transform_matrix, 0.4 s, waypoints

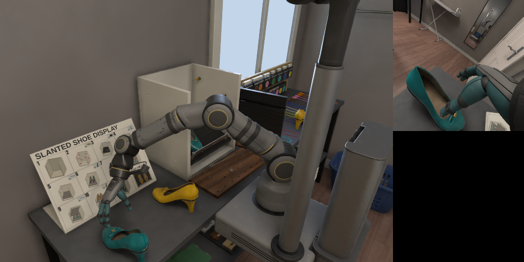R 385 402 144, -26 -2 -97, -4 100 0, 76, tips 13 -5 105, 20 83 105, 6 84 106. Base. Camera -218 743 773, 58 -68 -45, -76 -66 2
matrix: -0.964 -0.042 -0.261 0.385 -0.039 0.999 -0.015 0.402 0.262 -0.004 -0.965 0.144; gripper: 0.076; thumb: 0.013 -0.005 0.105; index: 0.020 0.083 0.105; middle: 0.006 0.084 0.106
base: 0.000 0.000 0.000

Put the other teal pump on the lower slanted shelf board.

matrix: -0.966 -0.019 -0.258 0.367 -0.020 1.000 -0.002 0.397 0.258 0.003 -0.966 0.081; thumb: 0.013 -0.004 0.105; index: 0.020 0.082 0.105; middle: 0.006 0.083 0.106
